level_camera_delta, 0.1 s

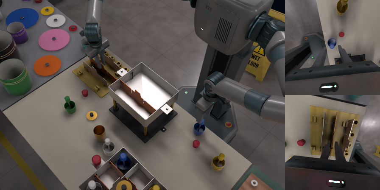R -221 1219 1054, 5 100 5, 71 -7 70, 20. L 289 1157 683, 0 100 -1, -71 -1 -70, 50. Base. Camera 2111, 0 82 57, 100 -1 0

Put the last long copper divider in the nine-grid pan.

R501507500500500500500 L500500500500500500500 B500500500
